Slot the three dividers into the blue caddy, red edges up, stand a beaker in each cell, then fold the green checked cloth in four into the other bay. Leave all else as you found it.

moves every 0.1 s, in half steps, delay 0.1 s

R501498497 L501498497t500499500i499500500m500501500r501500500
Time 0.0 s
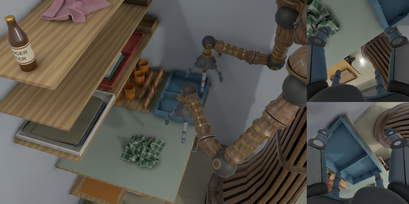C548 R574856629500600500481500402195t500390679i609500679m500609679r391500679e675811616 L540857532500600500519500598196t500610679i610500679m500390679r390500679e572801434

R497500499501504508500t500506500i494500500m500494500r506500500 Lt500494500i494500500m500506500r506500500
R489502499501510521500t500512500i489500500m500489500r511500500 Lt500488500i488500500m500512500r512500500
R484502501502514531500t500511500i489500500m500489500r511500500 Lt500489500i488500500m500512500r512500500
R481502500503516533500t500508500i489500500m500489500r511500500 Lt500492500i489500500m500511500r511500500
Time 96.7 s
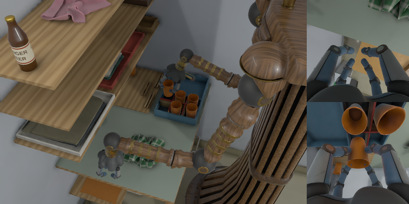C548 R517859615465593511415474454064t500459678i542500678m500542678r459500678e632806557 L438863463483598505574509567037t500528679i528500679m500472679r471500679e552802439

R502554504499500492500
R501548502498500490500
R499540503498500490500
R499534503496500491500
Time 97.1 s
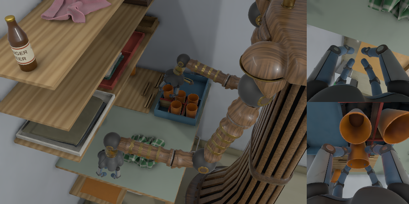C548 R516871616471595510414479454064t500459678i542500678m500542678r459500678e629807558 L438863463483598505574509567037t500528679i528500679m500472679r471500679e552802439

R501530502496500491500
R501516502
hold
hold
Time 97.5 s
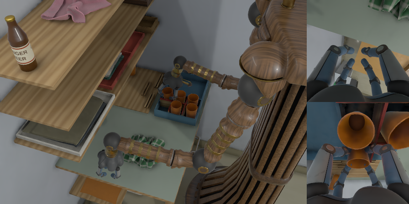C548 R516876616476597508413482455064t500459678i542500678m500542678r459500678e624807560 L438863463483598505574509567037t500528679i528500679m500472679r471500679e552802439

hold
hold
R502496499t500507497i488499496m499490497r510500497
R502488499t500499500i499500500m500499500r501500500
R502464499i501500500m500501500r499500500
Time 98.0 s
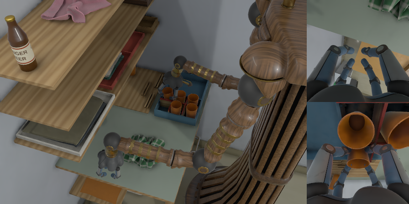C548 R516876616476597508413482455065t500458678i542500679m500543678r458500678e624807560 L438863463483598505574509567037t500528679i528500679m500472679r471500679e552802439

R501440502t500499500i501500500m500502500r499500500
R496428510501500502500t500499500i502500500m500502500r498500500
R486430523502500506500t500498500i502500500m500502500r498500500
R469460550505500513500t500491500i508500500m500508500r491500500
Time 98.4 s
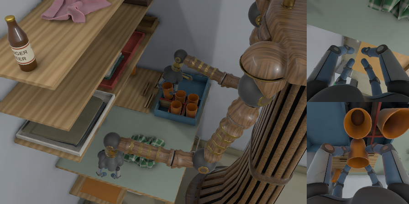C548 R515863618475596509413481455069t500456679i545500679m500545678r456500678e624807560 L438863463483598505574509567037t500528679i528500679m500472679r471500679e552802439

R453494574506502519500t500487500i512500500m500512500r487500500
R446510583507502523500t500489500
R445512588508502525500
R445510586510502524500
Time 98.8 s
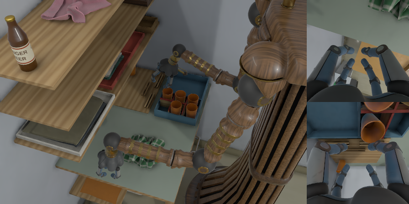C548 R504861634462591513416471454093t500444679i556500679m500556679r444500679e616807563 L438863463483598505574509567037t500528679i528500679m500472679r471500679e552802439

R447510587510502524500
R446510585510502524500
R446510585510504524500
R446510583510502524500
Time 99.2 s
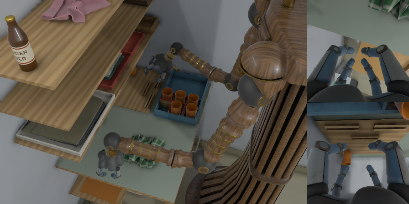C548 R491863653447583519421460453095t500443679i557500679m500557679r443500679e606806568 L438863463483598505574509567037t500528679i528500679m500472679r471500679e552802439

R447512587511502526500
R446510585508504525500
R450510579507504523500
R461508564508502518500
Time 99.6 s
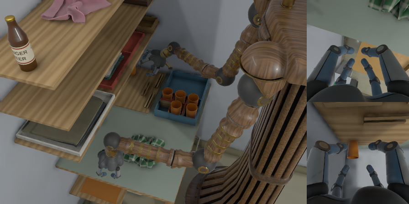C548 R479865670435572523428451451095t500443679i557500679m501557679r443500679e594804576 L438863463483598505574509567037t500528679i528500679m500472679r471500679e552802439

R475504543507502512500
R490500522505502507500
hold
hold
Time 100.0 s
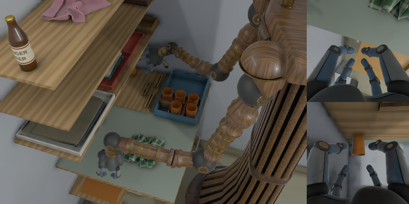C548 R473867681428564527432446450095t500443679i557500679m500557679r443500679e587801582 L438863463483598505574509567037t500528679i528500679m500472679r471500679e552802439

hold
R474506506498502496500t500503500i497500500m500498500r502500500
R447514518497500493500t500505500i495500500m500495500r504500500e430468535
R426516526496500491500t500505500i495500500r504500500
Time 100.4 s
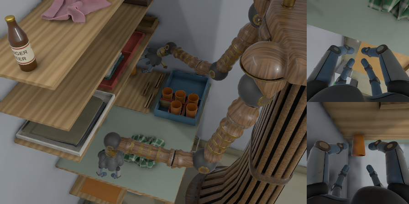C548 R469868682430566527431447451093t500444679i556500679m501557679r444500679e585800583 L438863463483598505574509567037t500528679i528500679m500472679r471500679e552802439

R424520525495502489500t500505500i495500500m500496500r504500500
R433520521496502486500t500505500i495500500m499496500r504500500
R447520518496500484500t500505500i495500500m500496500r504500500
R462520513493500483500t500505500i495500500m500496500r504500500
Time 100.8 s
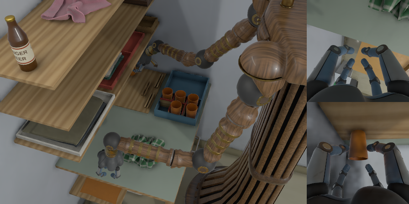C548 R453874688435572525427451452080t500451679i550500679m500551679r449500678e567789595 L437863463483598505574509567037t500528679i528500679m500472679r471500679e552802439

R481522506492502480500t500505500i495500500m500496500r504500500
R496524500493502479500t500505500i495500500m500496500r504500500
R502512499496500486500t500500501i495500500m500501500r504500500
Rt500499500i499500500m500501500r504500500
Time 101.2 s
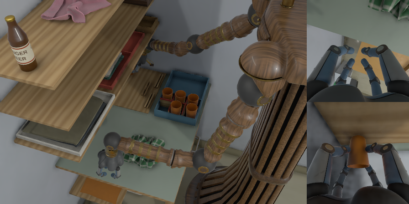C548 R449880689445581521421458455071t500457679i544500679m500548679r453500679e554773609 L438863463483598505574509567037t500528679i528500679m500472679r471500679e552802439

Rt500502499i498500499m500498500r501500500
Rt500509497i489500496m500489497r509500497
Rt500514495i481500493m500480494r517500494
Rt500515494i477500491m500478492r522500492
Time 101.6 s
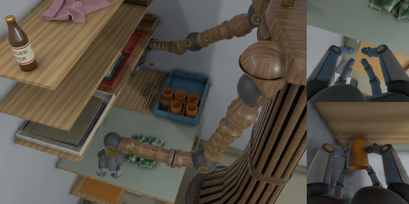C548 R449880689446582520421459455067t500459678i542501678m500545678r456499678e553771611 L438863463483598505574509567037t500528679i528500679m500472679r471500679e552802439

Ri479498491r519501493
R507492495501500502500m500482493
R514484492502500504500
R523476488503500507500
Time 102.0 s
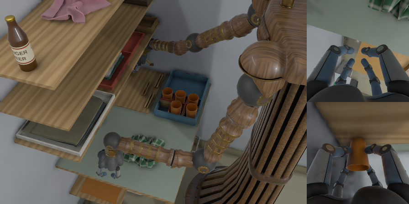C548 R449879689446581521421459455064t500460678i541501678m501543677r457499677e553772610 L438863463483598505574509567037t500528679i528500679m500472679r471500679e552802439

R524474486504500509500m499483494
R525476487504500509500
R537472485505500511500
R556468479505500511500
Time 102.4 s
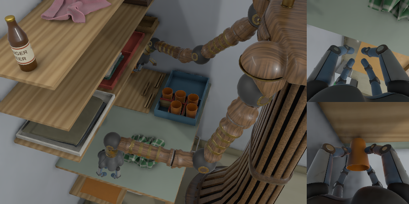C548 R455874687441578523423455454064t500460678i541501678m500543677r457499677e562784599 L438863463483598505574509567037t500528679i528500679m500472679r471500679e552802439

R568466472505500511500
R578464463t500514495i479497492
R581464449499498503500
R569462432497498499500
